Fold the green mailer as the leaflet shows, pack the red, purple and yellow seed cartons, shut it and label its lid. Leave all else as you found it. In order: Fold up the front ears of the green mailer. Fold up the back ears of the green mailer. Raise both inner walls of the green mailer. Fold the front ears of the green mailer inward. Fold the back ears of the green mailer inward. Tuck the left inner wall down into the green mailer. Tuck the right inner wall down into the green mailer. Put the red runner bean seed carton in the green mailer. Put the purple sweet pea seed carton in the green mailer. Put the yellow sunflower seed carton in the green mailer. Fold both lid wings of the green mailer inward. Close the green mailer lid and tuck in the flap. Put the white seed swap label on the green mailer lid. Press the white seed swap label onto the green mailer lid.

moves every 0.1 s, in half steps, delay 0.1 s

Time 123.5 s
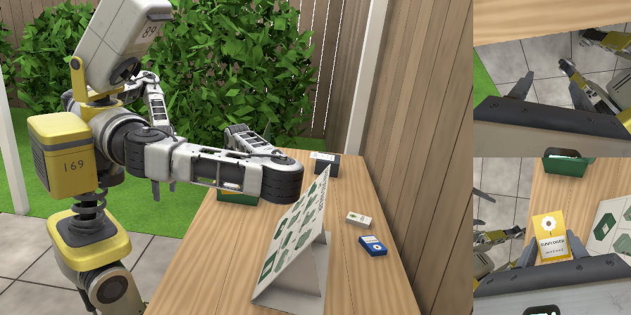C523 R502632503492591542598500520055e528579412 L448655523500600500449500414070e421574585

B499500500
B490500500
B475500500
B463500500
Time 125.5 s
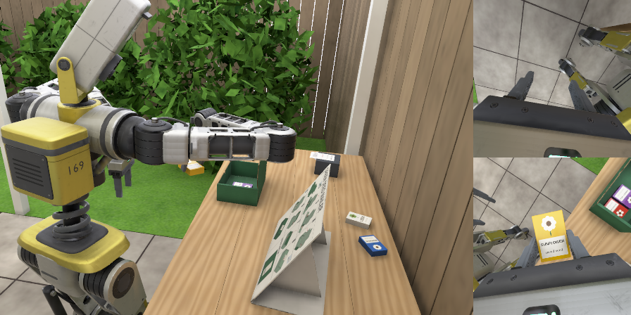C523 R466632538473591532577500564055e532579470 L408655529500600500496500400070e356574571

B508500564
B507501557
B506501548
B504500537
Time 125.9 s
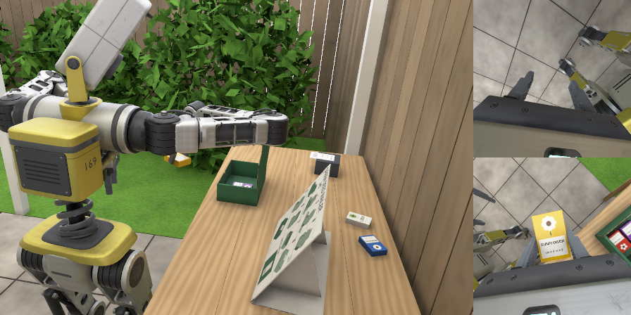C523 R452632551468591527564500577055e530579496 L398655532500600500514500401070e338574564

R501500498 B503500526
B502500515
R503500499 L502500501 B502500505
B505500500
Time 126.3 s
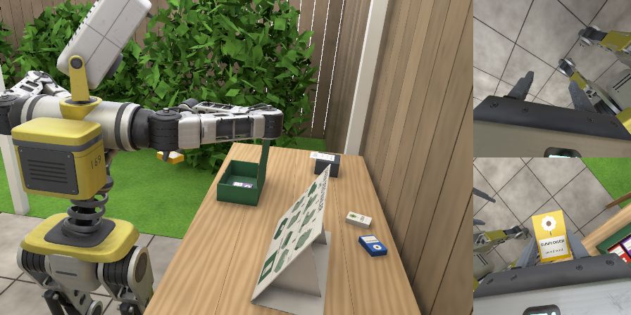C523 R448632554466591525560500580055e529579503 L394655532500600500519500402070e334574561

B511500499
B519500499
R499500502 B526500500
B532500500
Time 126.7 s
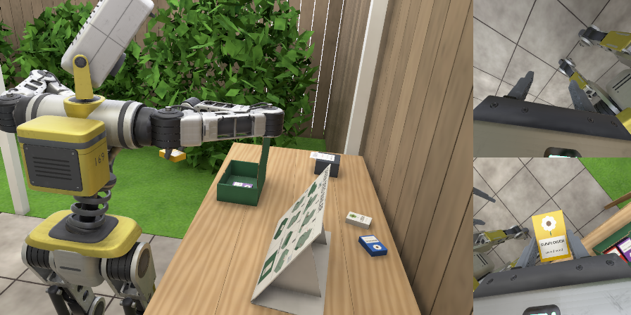C523 R450632561466591526560500580055e530579510 L396655540500600500519500402070e335574569

B537500500
B542500500
B548500500
B553500500
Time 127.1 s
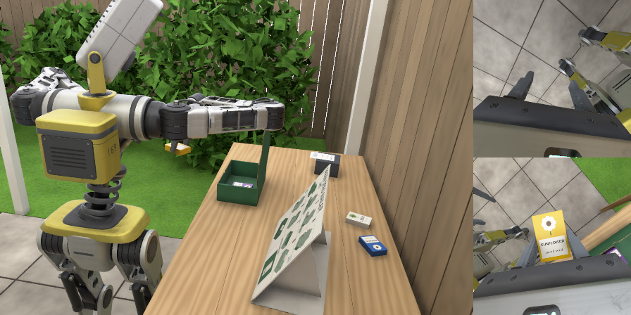C523 R453632579466591526560500580055e533579528 L399655558500600500519500402070e338574587

B557500500
B560500500
B564500500
B567500500
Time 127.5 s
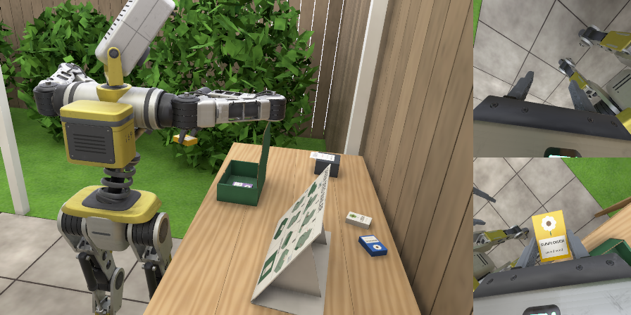C523 R457632605466591526560500580055e537579554 L403655584500600500519500402070e342574613

B569500500
B570500499
B571500499
B572500500
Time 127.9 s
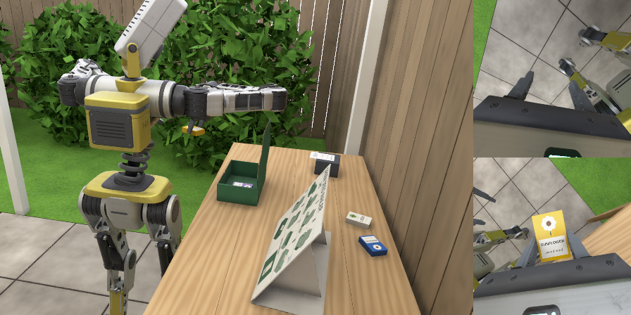C523 R462632636466591526560500580055e542579585 L408655615500600500519500402070e347574644

B572500500
B571500500
B569500500
B567500500
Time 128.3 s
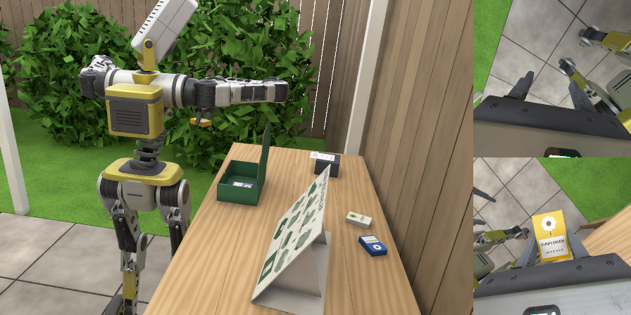C523 R467632667466591526560500580055e546579616 L413655646500600500519500402070e352574675

B564500499
B561500499
B557500500
B553500500
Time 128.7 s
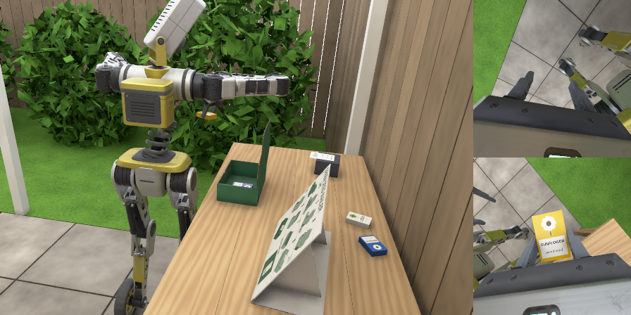C523 R471632694466591526560500580055e551579642 L417655673500600500519500402070e356574702

B548500500
B543500500
B538500500
B533500500
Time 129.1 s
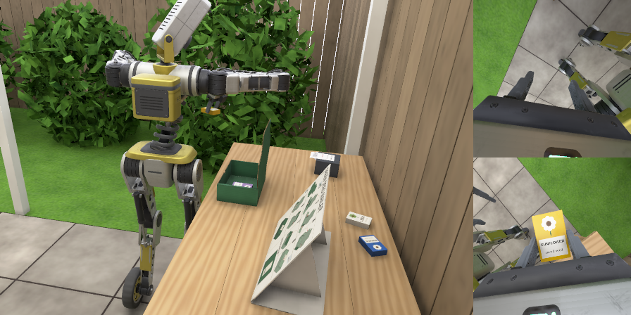C523 R474632713466591526560500580055e554579662 L420655692500600500519500402070e359574721

B526500500
B519500500
B513500500
L499500497 B507500500
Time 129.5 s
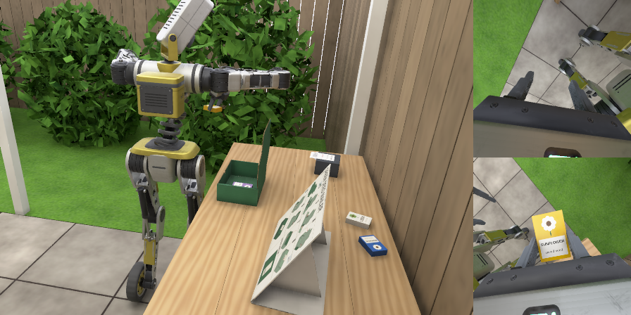C523 R475632723466591526560500580055e555579671 L422655701500600500519500402070e361574730

B502500498
B499500493
B498500487
B498500481
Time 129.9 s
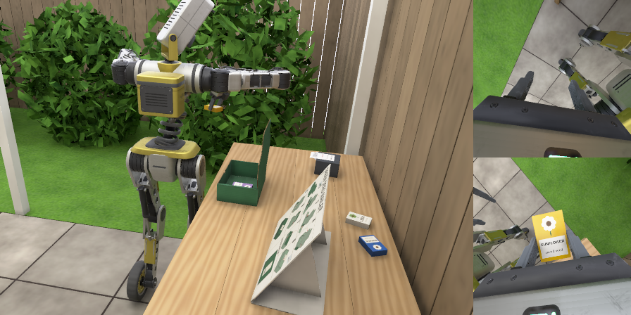C523 R477632722467591526562500578055e556579668 L423655701500600500517500401070e363574732

B498500475
B497500468
B496500462
R503500499 B495500457
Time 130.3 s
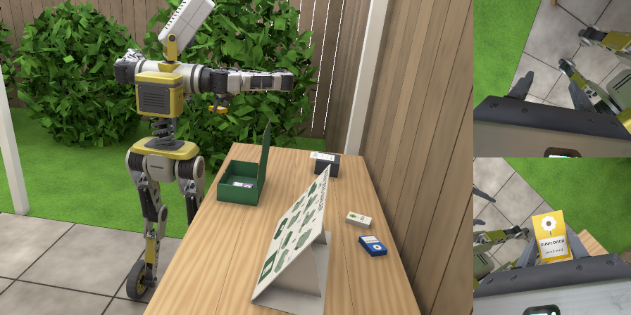C523 R485632715470591529569500572055e558579655 L429655700500600500507500400070e372574736

L502500501 B495500452
B494500446
B494500441
B493501437
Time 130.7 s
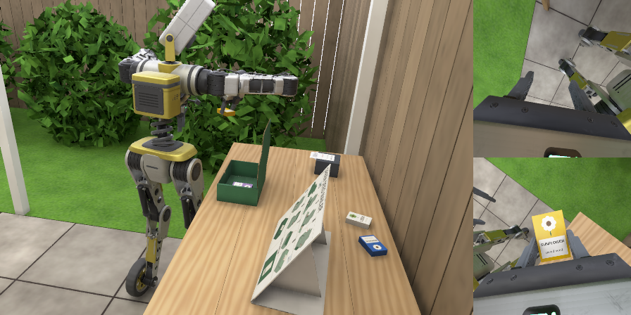C523 R497632703475591534580500560055e559579631 L439655698500600500491500400070e388574742

B493501433
B492501430
L501500498 B492500426
B492500423
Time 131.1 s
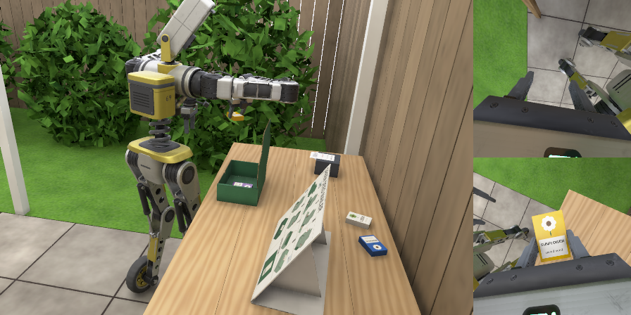C523 R508632684483591539591500541055e554579601 L451655691500600500470500405070e411574745

B492501421
B491501419
R498498499 B491501418
B491500417
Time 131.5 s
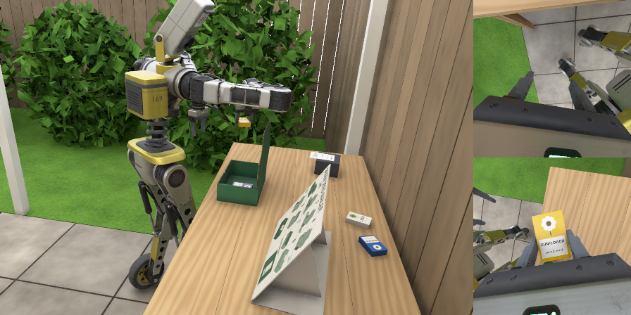C523 R516632660493591542598500518055e540579568 L462655681500600500447500415070e437574743

B491500416
R500500500 B491501416
B491501417
B491501419
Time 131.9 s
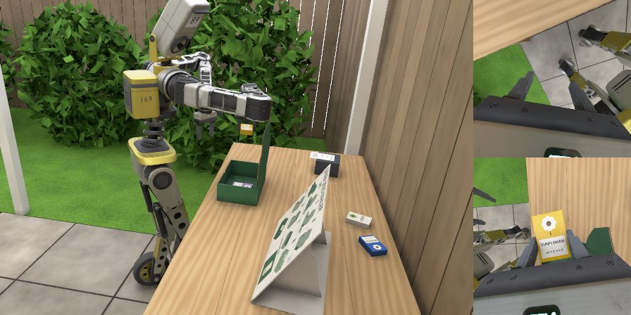C523 R518632633504591542600500492055e517579538 L471655667500600500427500431070e463574734

B492501420
B492501421
B492500424
B492500427
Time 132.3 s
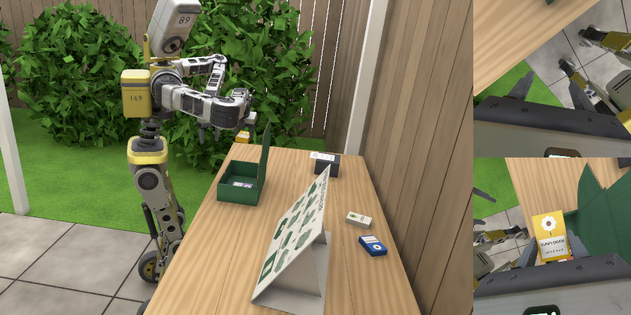C523 R514632609514591540595500468055e490579517 L476655653500600500413500451070e485574720

R500500500 B492500431
B493501435
B494501439
B494500443
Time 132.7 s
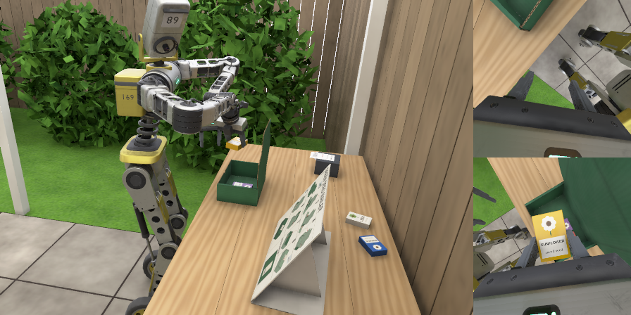C523 R505632590521591537586500450055e464579504 L478655641500600500405500469070e499574704

B494500448
R500500500 B495500453
B496500458
L501500503 B496500464
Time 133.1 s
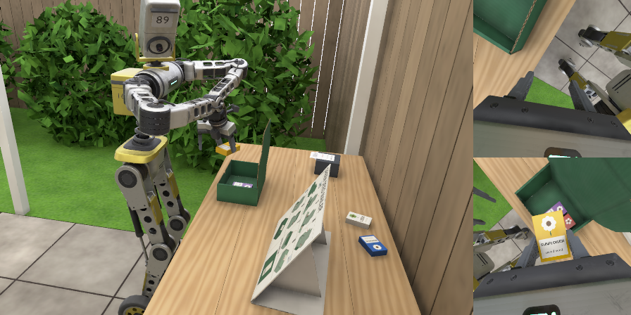C523 R497632577527591533578500438055e443579498 L477655631500600500401500484070e508574691

B497500471
B497500477
R502500501 B498500483
R501500503 B499500489
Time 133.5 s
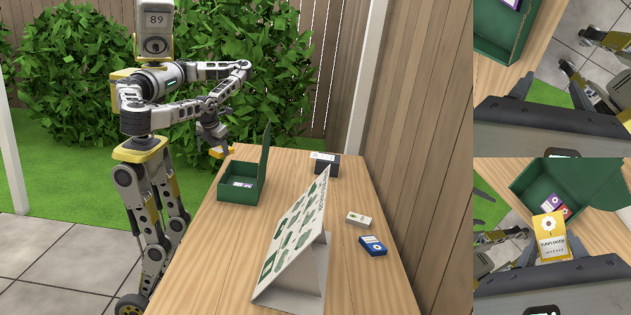C523 R492632571529591531573500432055e433579497 L476655627500600500400500491070e512574684

hold
hold
hold
hold
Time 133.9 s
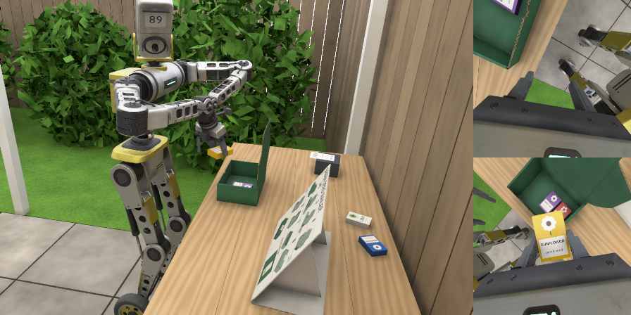C523 R492632571529591531573500431055e432579497 L477655626500600500400500492070e512574684

R516518526499488502500 L528494523500506500500
R534536553497474501500 L560488550500512500500
R548548574497466501500 L581484570500516500500
R552554583499464502500 L591482577500518500500
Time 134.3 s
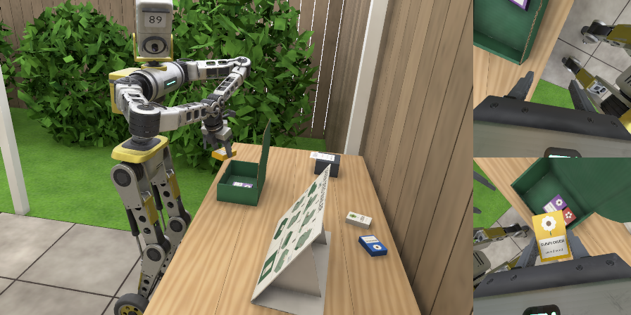C523 R498639581523591534583500444055e445583503 L488652636500600500400500500070e508570699

R555558586500462500500 L595480578500520500500
R555558586501460498500e584530574 L594480579500520500500
R555558586503464499500 L592482576503520499500
R555558586504470497500 L584484569503518499500e463492546
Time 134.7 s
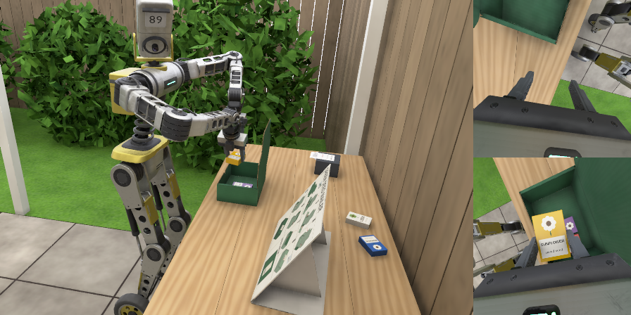C523 R510652600512591539595501470055e464590519 L508648653500600500401500514070e497568720

R552554578504480497500 L566486556501512498500
R545548566501490498500 L547490540
R526556538 L526494520500502500500
R509572509e501534525 L508498506
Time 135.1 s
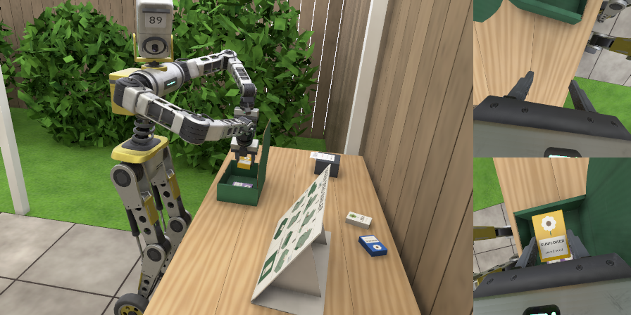C523 R519664614508591541598500480055e472599535 L519646662500600499402500519070e492568725

R502576496e495534515
R501570498e494534517
R500554500e495528513
R500536500500500500500
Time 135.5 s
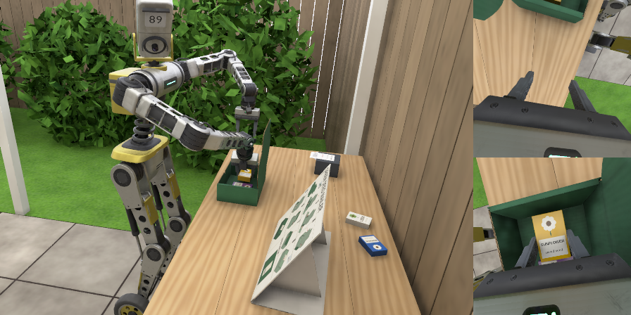C523 R520679613508591541598500480055e471606538 L519646662500600500402500520070e492567725

R501522498
R500512500
hold
R500502500500500500520
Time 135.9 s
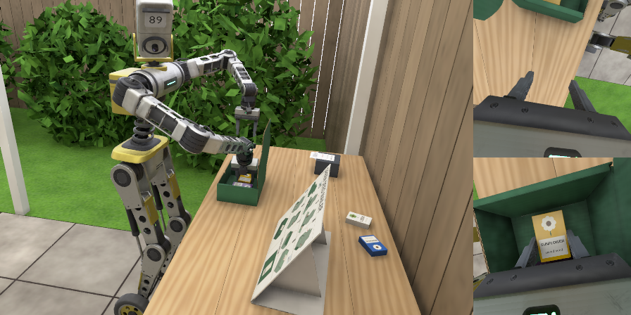C523 R520683613508591541598500480055e471608539 L519646662500600500402500520070e492568725

hold
hold
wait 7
L501500498
hold
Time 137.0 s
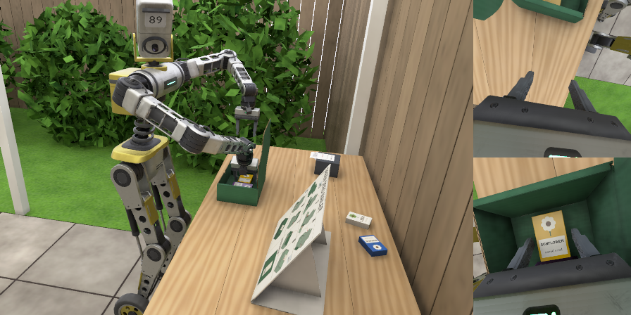C523 R520683613508591541598500480075e471608539 L519646662500600500402500520070e492567725

hold
hold
R498480499 L518466482495500502466
R498460499 L538434465489500504500
R498444499 L548424455487500503500
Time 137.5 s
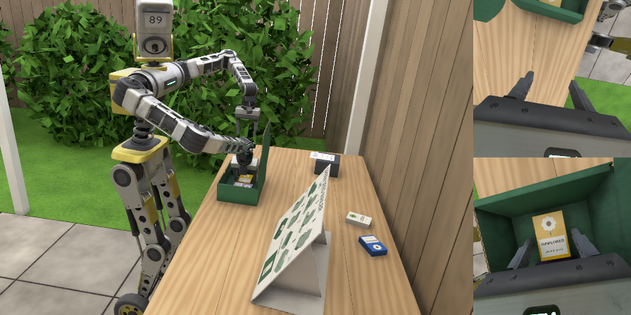C523 R519680613508591541598500480075e471606538 L522641659499600497402500520052e493565723

R497436501500500500496 L549430451486500502500
R492428503e506460483 L554446447486500502500
R488424501499500502469e504454479 L559464445487500503500
R488420483495500502500e503450477 L558480447489500504500
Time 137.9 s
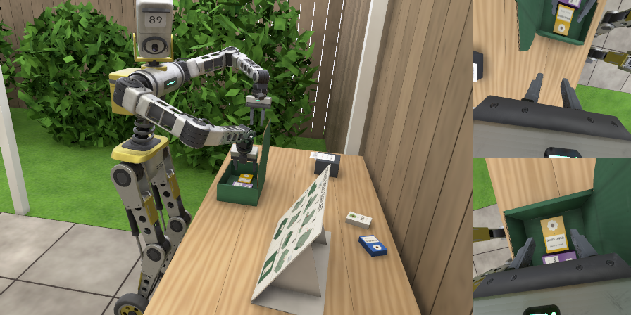C523 R518665613509591541598500480056e472597534 L533627648497599487402500520036e499562715

R490416466487498503500e501444476 L554492451489500504500
R487402455484498505500e497434474 L544504457493500501500
R481390454481500506500e495424475 L534510468496500500500
R467384463479500505500e497420485 L520508483e508506484
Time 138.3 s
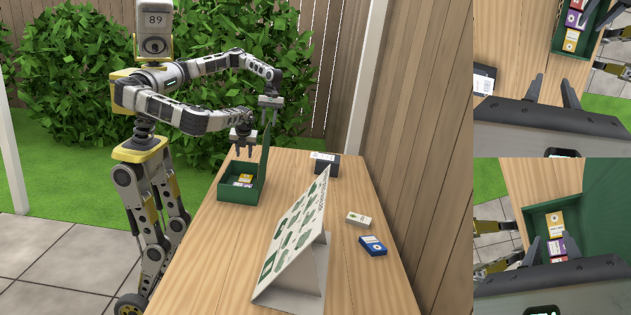C523 R515644606506594533598500480040e472583528 L544626638495598481402499520036e505563705

R462384474478500504500e497418496 Le503500495
R483384480477500506500
R514388478477500506500
R555404472478500507500
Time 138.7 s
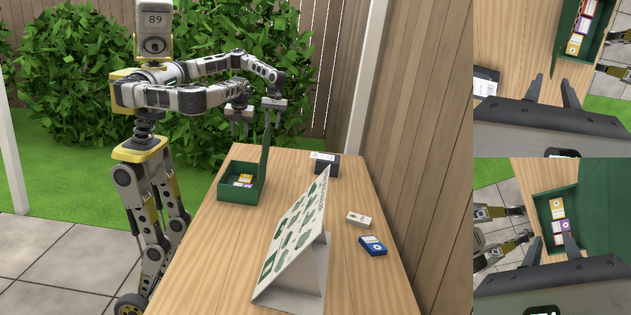C523 R511619600503599517598500480040e472566530 L546627637495598480402499520036e505563704

R587424466481498506500
R600444466482498504500
R596462466486500502500e525472578
R568496476491500500500e516492553
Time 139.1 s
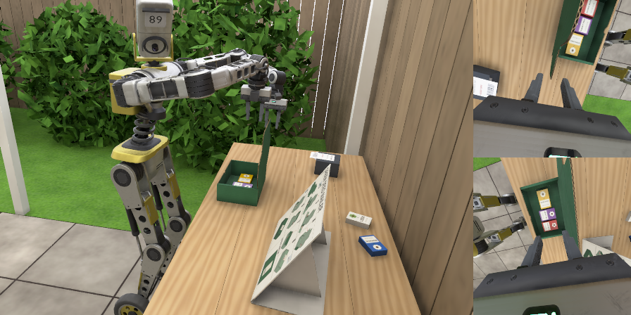C523 R529603593499600503598502481040e477558545 L546627637495598480402499520036e505563704

R539526486
R517528493
hold
hold
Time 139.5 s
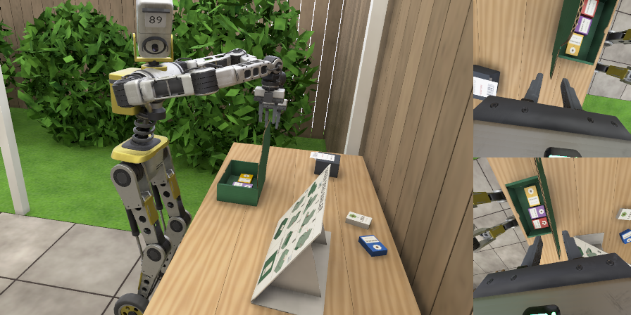C523 R536606590499600500598501481040e479560548 L546627637495598480402499520036e505563704

L500500500
R501506498500500500490 L501504498500500500494
R499532497 L497522492
R497558496500502500494 L495542488499500497494
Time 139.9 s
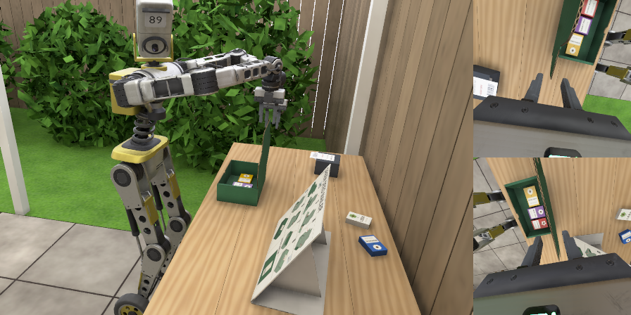C523 R536607590499600500598501481030e479562547 L546628637495598480402499520030e505564704

R498562499 L496546489
R500550500500500500496 L499536493500500500496e504506493
R500528500 L500520496e504504493
R500510500501500498494 L499506497500500500494e501502498
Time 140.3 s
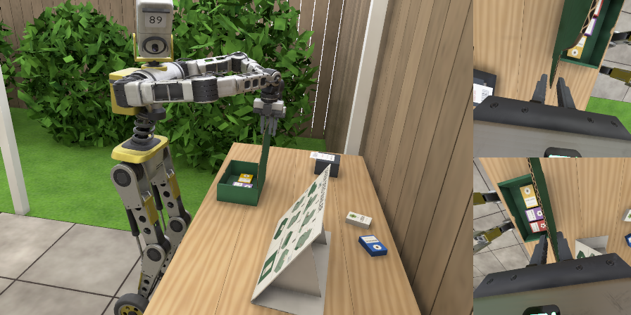C523 R536619589499600500598501480020e479567545 L545636635496598480402500520020e506567703

hold
R500500500500500500486 L500500500500500500486
hold
R500500500499500497500
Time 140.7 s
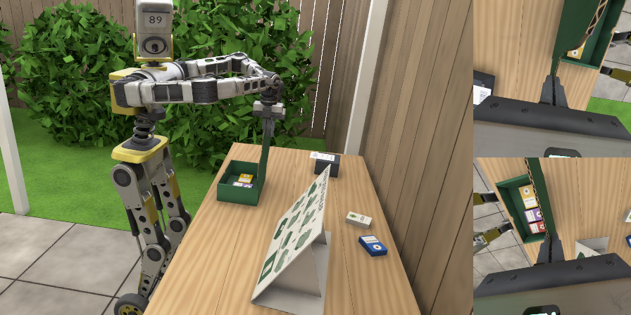C523 R536620589500600501598500480002e479567545 L545637634496598480402500520002e506567702

R496500500494500481500
R491502500490500461500e479476453
R487504500488500444500e474474446
R486506502485500436500e473478452
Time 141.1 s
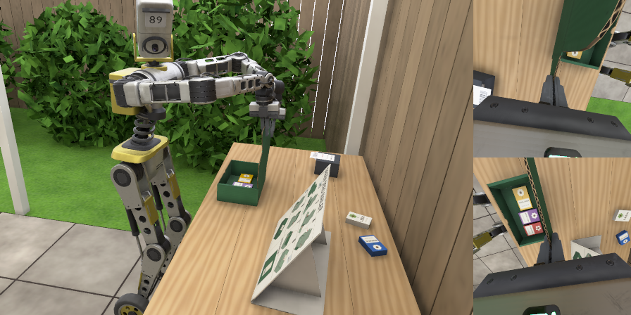C523 R535620590520598496596479480002e475564536 L545637634496598480402500520002e506567702

R486508502484500429500e480472474
R487512500482500426500
R487516500481500423500 L499500502
R488516501482502421500
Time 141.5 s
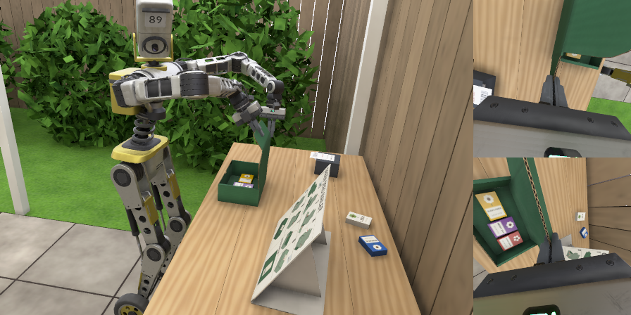C523 R531622590569571487570430486002e473562533 L545637634496598480402501520002e506567702

R493518501482502421500
R497520501483502419500
R498518499483504422500e534578574
R501516498486504430500e525574575 Le499500502
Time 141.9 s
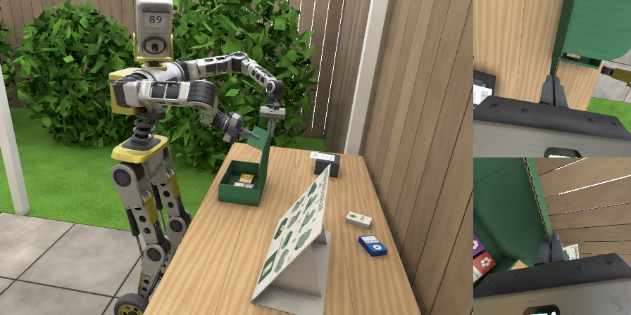C523 R529626591597516482516401497002e480576545 L545637634497598480402501520002e506567703

R503514499487504433500e510588552
R503512499488504440500e487616512
R501508498491504451500e474610489
R500502496497504487500e472566466
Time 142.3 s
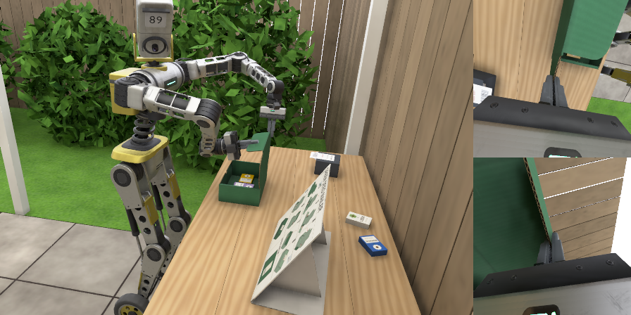C523 R530629591593469482470405506002e478598550 L545637634497598480402500519002e506566702

R499490497508504538500e469522428
R499480497516504571500e471488416
R503478495517504581500e481462432
R504478496516502580500e490446453
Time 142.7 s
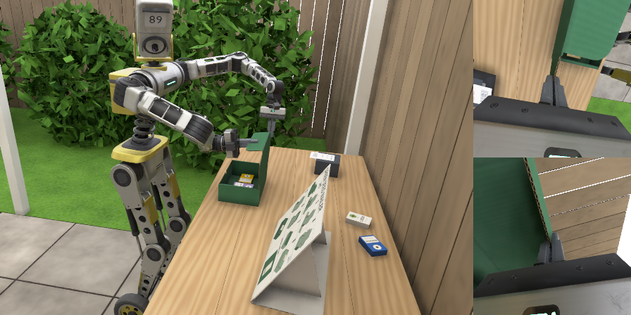C523 R529627591598501481501400500002e473596534 L545637634496598480402500519002e506567702

R506480496516502575500
R506484496513502567500
R504490497509502540500
hold
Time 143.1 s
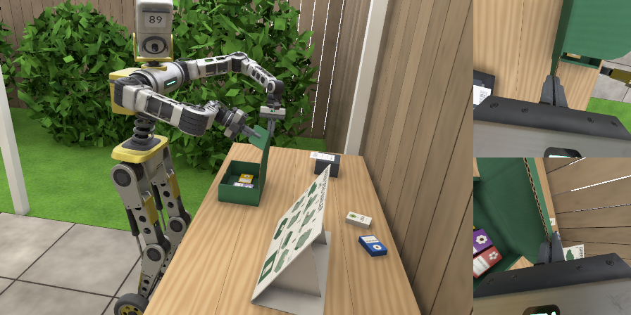C523 R530623591583553484552415490002e472587529 L545637634496598480402500519002e506567702

hold
R498500499
R498500499499502502528
R500500500502502505500
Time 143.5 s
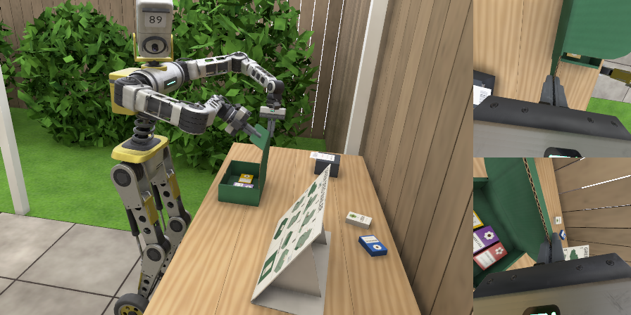C523 R530623590582554483553416490023e472587529 L545637634496598479402500520002e506567703

R496494503503500508513
R478482507
R459470510
R447462511
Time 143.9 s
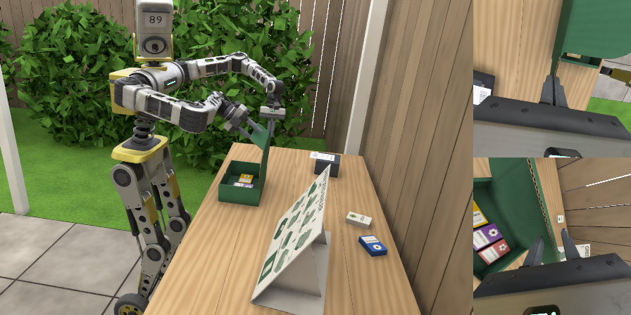C523 R526620591580558484556418489036e472585529 L545637634496598480402500520002e506567703

R447460507501500503500
R471468486510498525500
R498476461518496549500e467474450
R512474437526494565500
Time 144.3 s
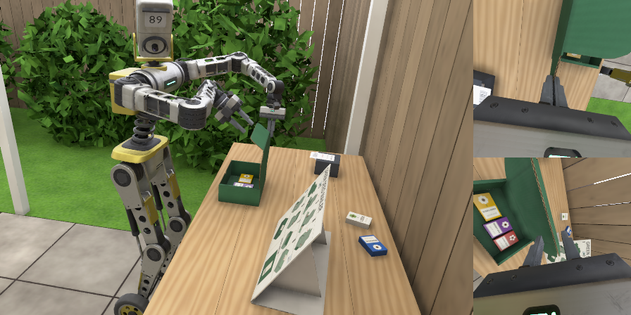C523 R519612588568572489571431484036e469581524 L545637635496598480402500520002e506566703

R516470425531492572500
R517480419532492574500
R515496418532492570500
R518522417526494554500
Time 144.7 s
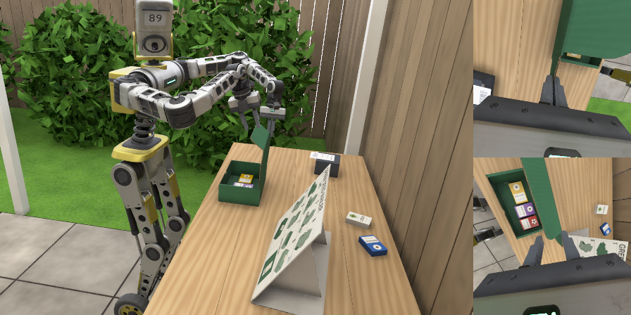C523 R523608571521597512596482479036e463578516 L545637634496598480402500520002e506566703

R521544419518496536500
R521560428506498519500
R521568441
R514568460498500499500
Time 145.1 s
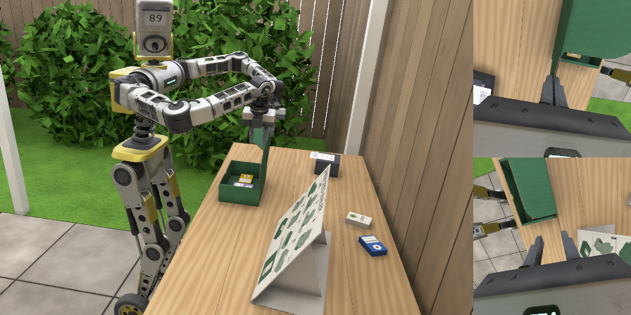C523 R527620555503598521598501480036e461583515 L545637634496598480402500520002e506566703

R508562479499500497494
R504552496
R502544505500500500490
R501538507
